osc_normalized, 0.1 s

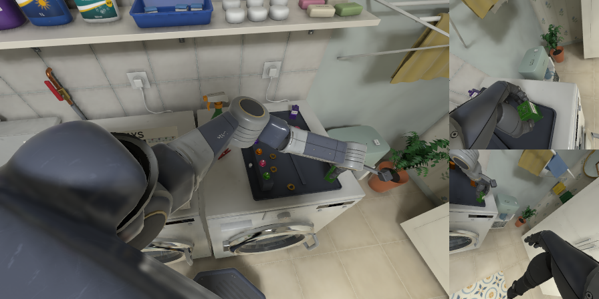R 344 -343 255, 0 0 -100, 100 0 0, 96, tips 15 -12 123, 21 106 124, 4 106 125, -13 107 122, -28 104 102. L 646 -28 56, 0 0 -100, -100 -5 0, 35, tips 15 -21 124, 24 -71 125, 6 -71 125, -10 -40 66, -21 -39 59. Base. Head 39 52. Camera 92 46 677, 48 39 -79, 63 -78 0

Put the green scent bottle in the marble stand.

[0.000, 0.000, 0.000, 0.000, 0.000, 0.000, -1.00, 0.000, 0.000, 0.000, 0.000, 0.000, 0.000, 0.000, 0.000, 0.000, 0.000, 0.000, 0.000, 0.000, 0.000, 0.000, 0.000, 0.000, 0.000, 0.000, 0.000, 0.000, 0.69, 0.000, -0.009, 0.000, 0.000, 0.014, 0.000, 0.000, 0.014, 0.000, 0.000, 0.000, 0.000, 0.000, 0.000, 0.000, 0.000, 0.000, 0.000, 0.000, 0.000]
